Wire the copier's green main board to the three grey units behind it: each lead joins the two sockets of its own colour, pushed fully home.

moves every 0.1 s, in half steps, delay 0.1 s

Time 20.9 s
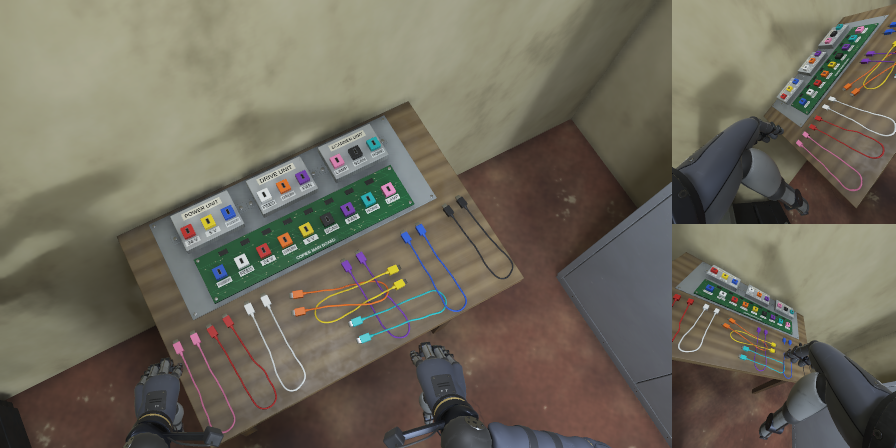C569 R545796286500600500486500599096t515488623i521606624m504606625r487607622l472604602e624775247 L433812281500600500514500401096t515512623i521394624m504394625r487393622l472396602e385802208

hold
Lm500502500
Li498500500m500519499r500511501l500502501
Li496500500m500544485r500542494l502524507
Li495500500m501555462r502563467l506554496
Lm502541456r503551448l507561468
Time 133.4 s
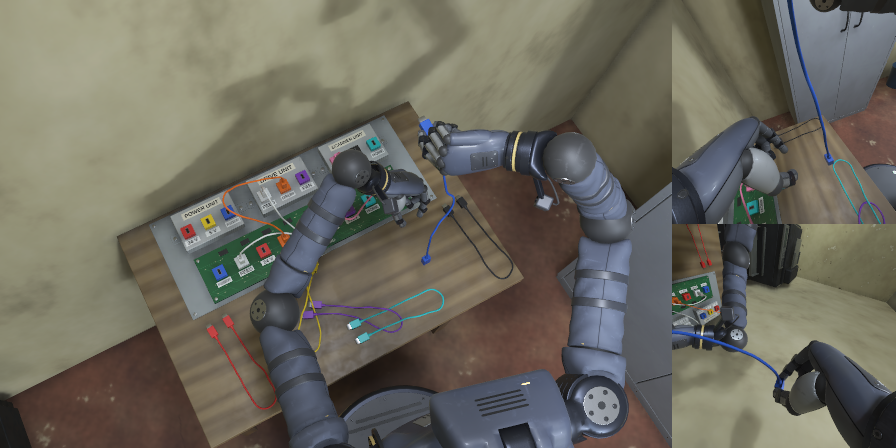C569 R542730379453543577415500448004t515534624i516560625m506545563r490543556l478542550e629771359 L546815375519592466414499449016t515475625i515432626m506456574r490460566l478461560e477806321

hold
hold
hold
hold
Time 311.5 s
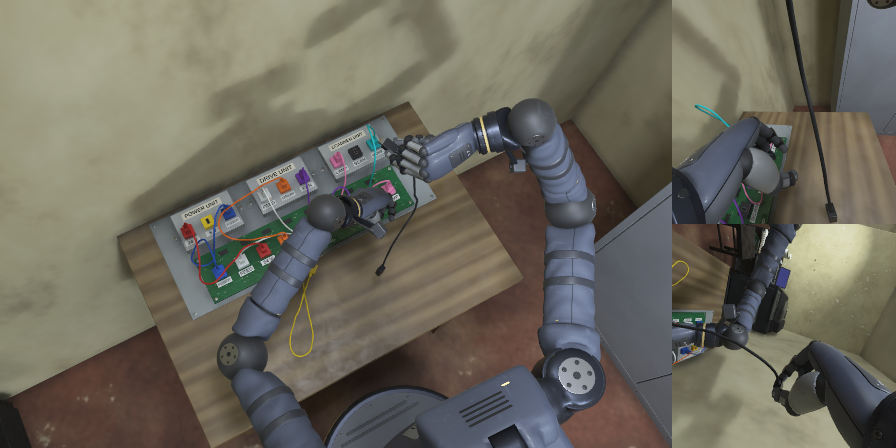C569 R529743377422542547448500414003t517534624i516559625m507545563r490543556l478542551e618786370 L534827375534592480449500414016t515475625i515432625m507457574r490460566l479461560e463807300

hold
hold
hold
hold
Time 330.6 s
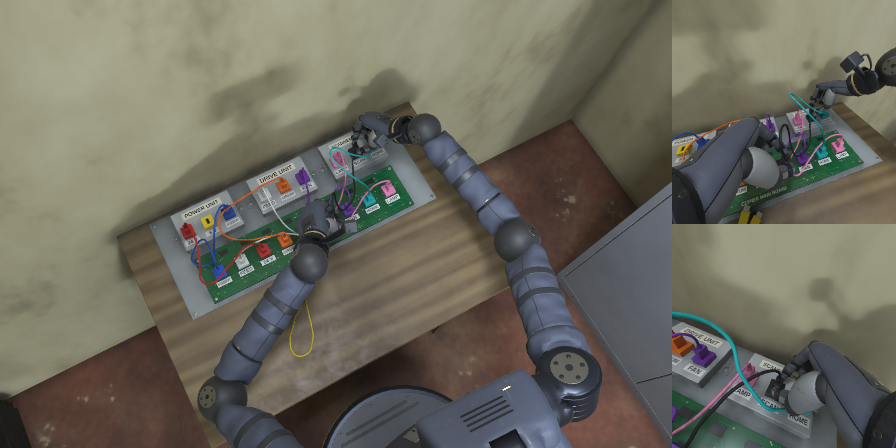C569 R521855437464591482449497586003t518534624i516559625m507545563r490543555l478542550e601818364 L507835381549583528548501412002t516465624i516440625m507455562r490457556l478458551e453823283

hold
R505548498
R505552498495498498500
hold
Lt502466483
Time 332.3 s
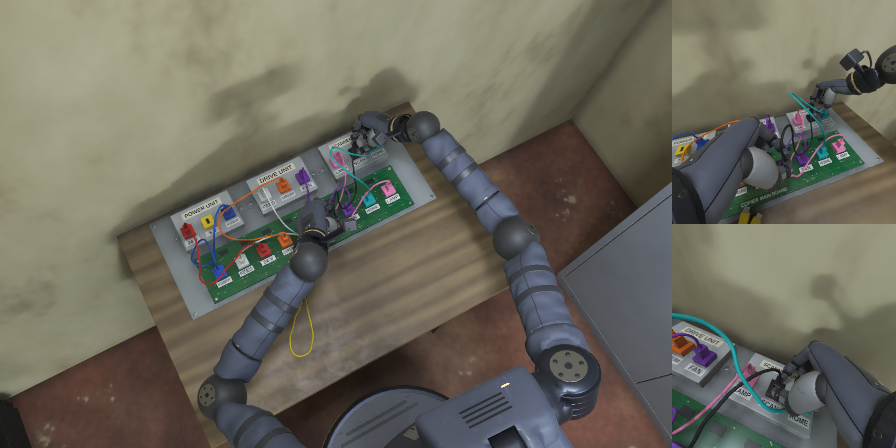C569 R520855437465592480448499586003t518534624i516560625m507544567r490541558l478541552e600818365 L507836382549583527548501412002t512465624i516440625m507455562r490457556l478458551e453823283

Rt497494501i499505500r500499508
Rt498496500r499500507l500500502
Rt500499500i500501500m500500502l500500502
Rr499501504
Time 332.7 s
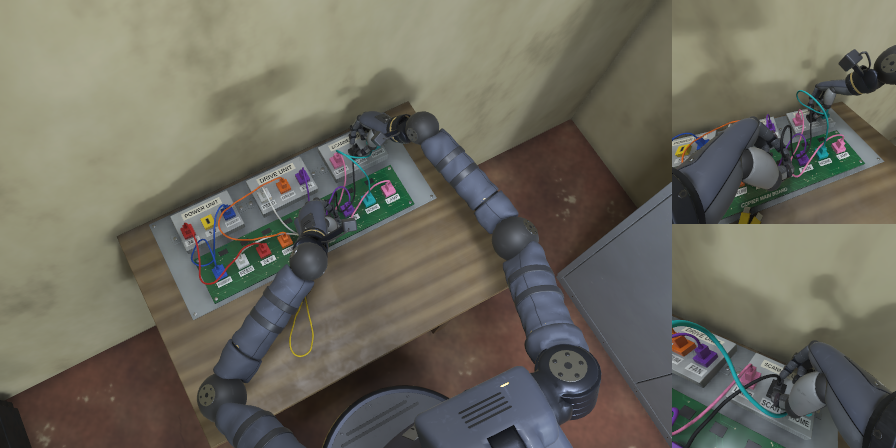C569 R520855437466592480448500586011t514528625i515565625m506543574r490540566l479539558e600818365 L507836382549583527548501412002t513465624i516440625m507455562r490457556l478458551e453823283

R504502502498502499500i500499500l500500501
R502496501502502496500t500501500
R500490500502504495500r501500501e509490504
R498484499502506495500r501500500
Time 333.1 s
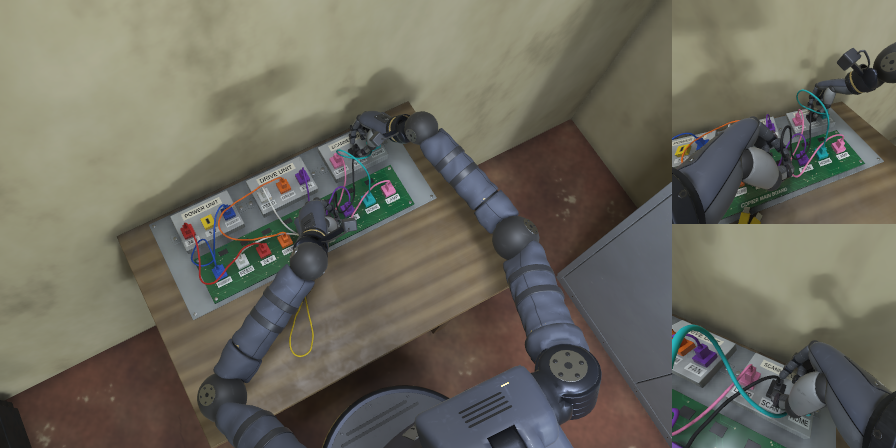C569 R520855437468593481449500586010t515528625i515565625m506543574r489540568l478539559e600817365 L507836382549583527548501412002t513465624i516440625m507455562r490457556l478458551e453823283

R496482498502504496500
R496486498502502496500r500500499
Rr500500498 Lt508466483
R499498497
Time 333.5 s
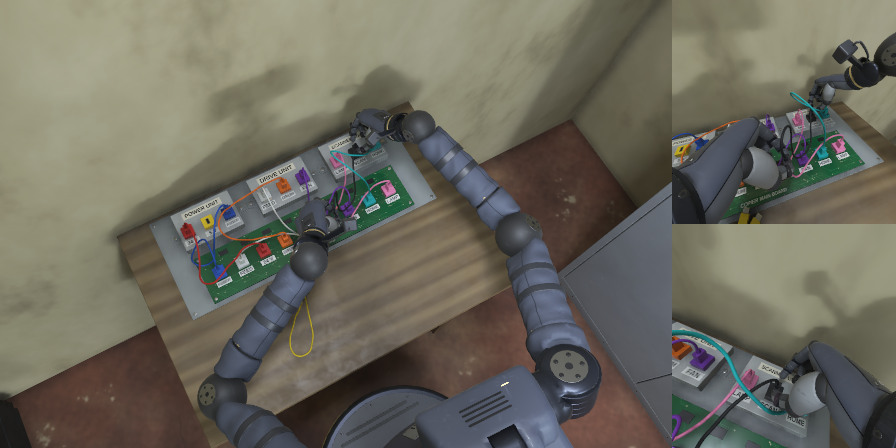C569 R520851437470594484452500588010t515529625i516565625m506543574r490540568l478539559e601815366 L507836382549583527548501412002t513465624i516440625m507455562r490457556l478458551e453823283

hold
R500500500
hold
hold
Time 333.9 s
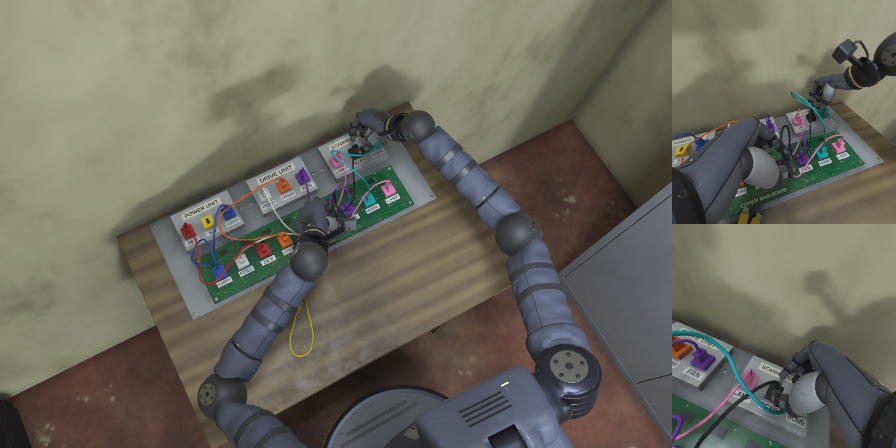C569 R520851437470594483452500588010t515529625i516565625m506543574r490540566l478539559e601815366 L507836382549583527548501412002t516465624i516440625m507455562r490457556l478458551e453823283

hold
hold
R498500495
R497500492500502500500t500505500i500496500
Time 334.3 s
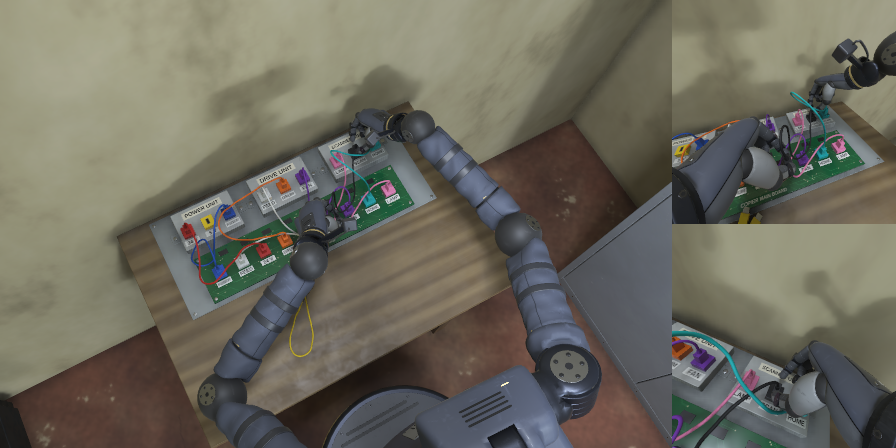C569 R519851436470594483452500588010t515529625i516565625m506543574r490540566l478539559e601815366 L507836382549583527548501412002t517465624i516440625m507455562r490457556l478458551e453823283

Rt500506500
R501500498i500495500
Rt500505500i500495500
Rt500505500i501495500
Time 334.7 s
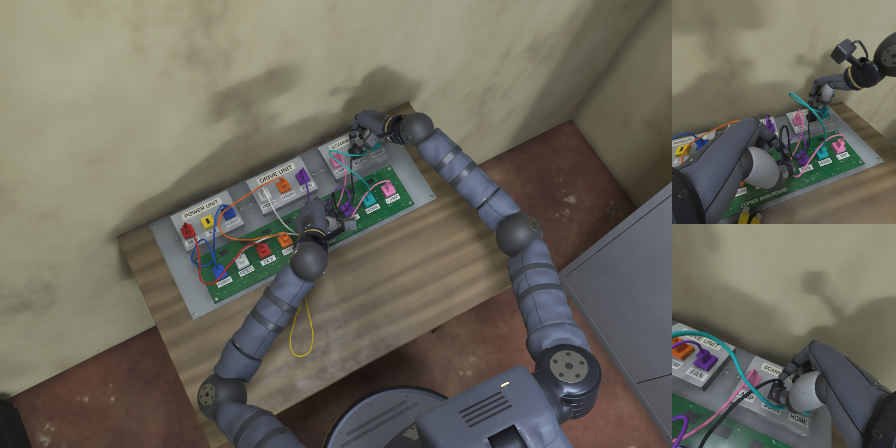C569 R519851435470594484452500588003t515534625i516560626m506543574r490540566l478539559e602815366 L507836382549583527548501412002t517465624i516440625m507455562r490457556l478458551e453823283

Rt500504499i501496499
R502502501t500510497i501491497m500500498r500500498l501500499
R503508503i501491497m500500497r500500497l501500498
R503514503t500509497i501492498 Lt503466483
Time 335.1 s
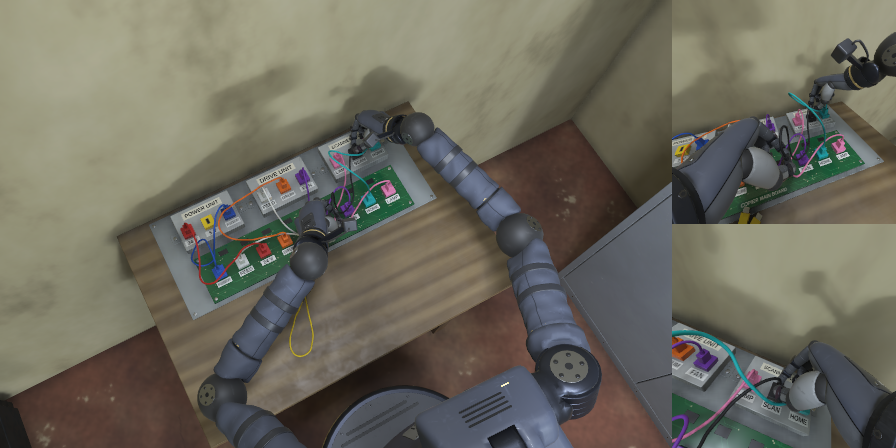C569 R519851436470594484452500588000t515538624i516556625m506543573r490540565l479539559e602815366 L507836382549583527548501412002t517465624i516440625m507455562r490457556l478458551e453823283

R504522502500500500500t500509497m500500497r500500497l500500498
R504528500t500510497i501491497m500500497l500501498
R507534499i501490496
R507538499t500511496i502489496m500501498r500501498l500500498
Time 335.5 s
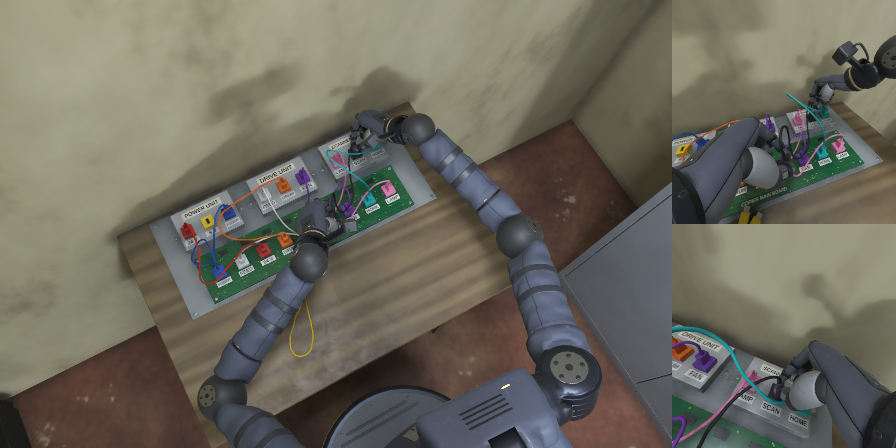C569 R519851436468594485452498588000t516539624i516555625m506543570r490540562l479540556e602816365 L507835382549583527548501412002t516465624i516440625m507455562r490457556l478458551e453823283

R507542499t500512495i502488495m500501498l500500499
R507546499t500513495i502487495l500500499
R507544499t500514495i502485494m500500498r499501498
hold
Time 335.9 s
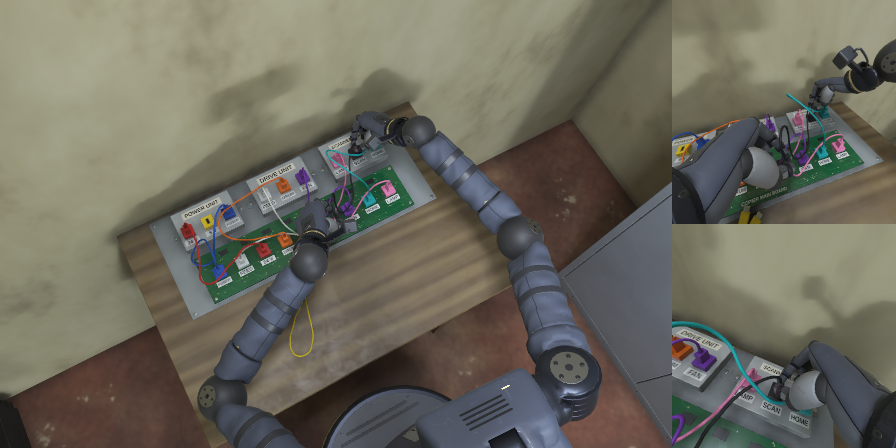C569 R519853436467593486452497588000t516540623i516555625m506544568r490541561l479540555e602817365 L507835382549583528548501412002t516465624i516440625m507455562r490457556l478458551e453823283

Rt501516494i503483493m500500498l500501499
Rt501517493i503482492r500501499
hold
Rt501519492i504480491m500500499r500501498l501500499
Rt501520492i504479491m500500498
Rt501521491i504478490l500500498
Rt502522490i505477489r500500499
R504540500
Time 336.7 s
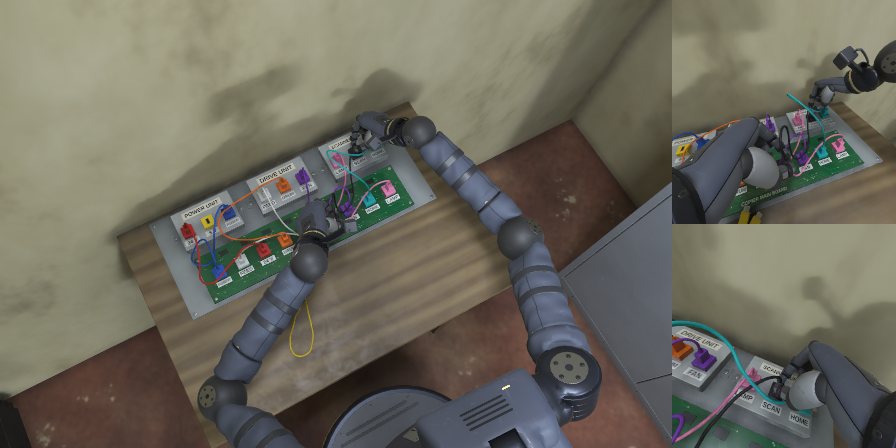C569 R519853436467593486452497588000t517540624i517556625m506545564r490543557l479541552e603817365 L507835381549583528548501412002t516465624i516440625m507455562r490457556l478458551e453823283

R502542501
hold
hold
Rt502523490m500501499r500501499l500501499
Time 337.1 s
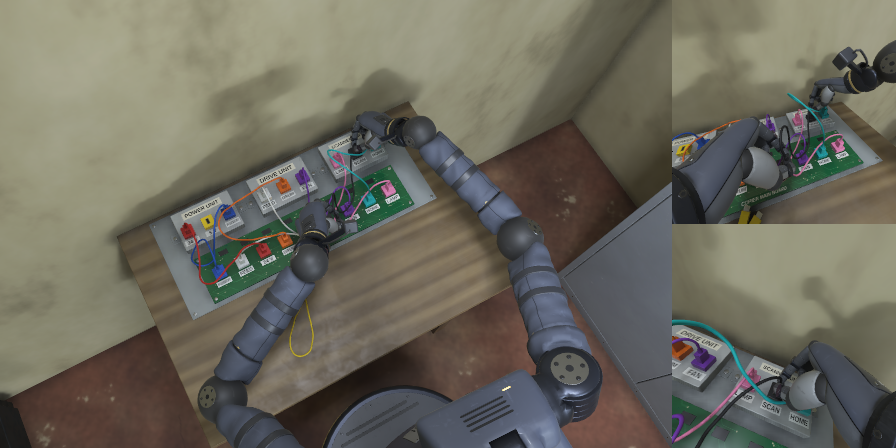C569 R519853436467593486452497588000t516540623i516555625m506545564r490542557l478541551e602817365 L507835381549583528548501412002t516465624i516440625m507455562r490457556l478458551e453823283

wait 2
R502524501t501520491i504480490m500499500l500499501
R499508502t500507497i502492496m500500502r500500503l501498503 L499504508497500501500
R497506501t499492500i500506500m500499506r500496506l501499505
R498504499t499487501i499511501m500499507r500497508l501499505 L501500503498500504500
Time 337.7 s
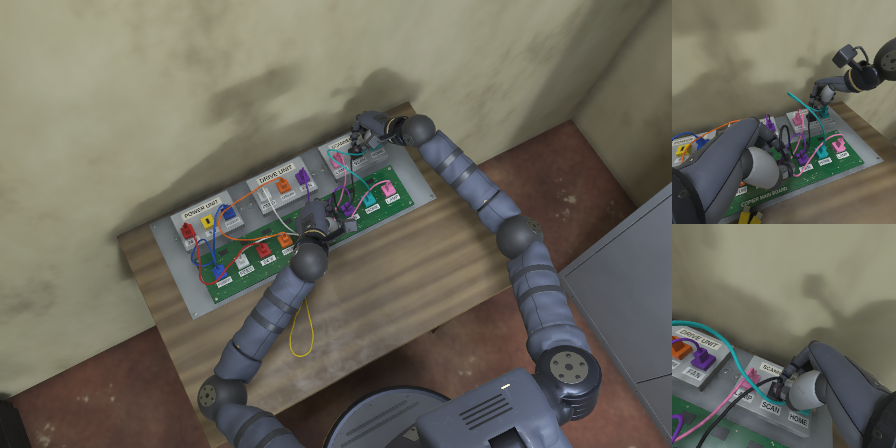C569 R519853436469594485452499588000t516540623i516556625m506545564r490543557l478541552e602817365 L507836382548583527548500412002t516465624i516440625m507455562r490457556l478458551e453823284

R502500501t498486501i498513501 L501500498498500504500
R505492502t498488501m500500502r500500504 L500500500498500504500
R513476506t499496500i499503500m500500502l500500502 L498502504498500505500
R521464512t501500500i500499500m500500502 L499502506496500505500
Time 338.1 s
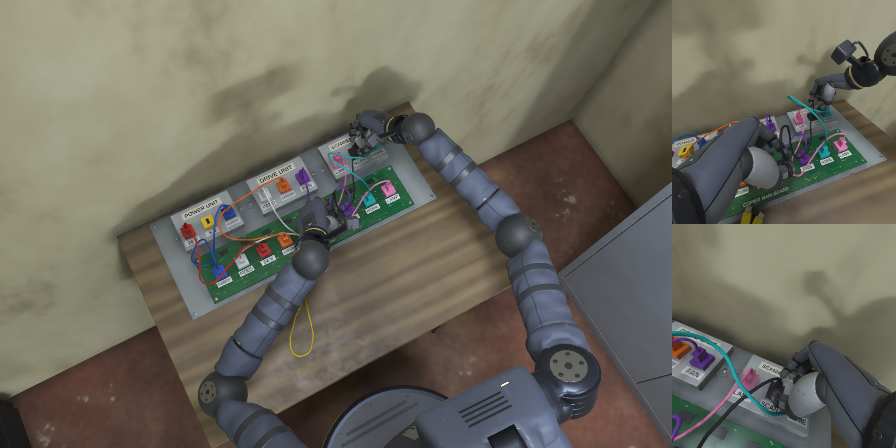C569 R520852436470594484452500588014t515526624i515567625m506544571r490540565l478540557e602816365 L507836382546585526548500412002t516465624i516440625m507455562r490457556l478458551e453822284

R525448513498500504500t501502500i500499500m500500502r500500501 L499502508497500503500
R523432512498500505500m500500502l500500501 L496504509498500504500
R516418509498500505500 L495504511498500505500
R510406502495500506500 L495504511498498505500
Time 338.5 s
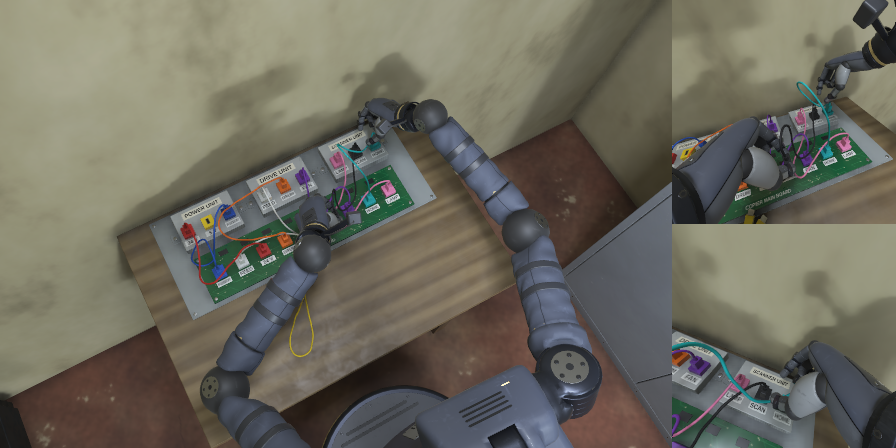C569 R525841439468593483452499588014t515526624i515567625m507544573r490540566l478540558e604812367 L506837384544587524548500412002t516465624i516440625m507455562r490457556l478458551e454820286

R510408493495498506500m500500501l501499501e509458510 L495504511498498504500
R511414485497498507500e516468507 L495504511498500504500
R520434465497500507500e541490501 L495504511498500505500
R532458444495500506500 L495504511498500505500t503466484
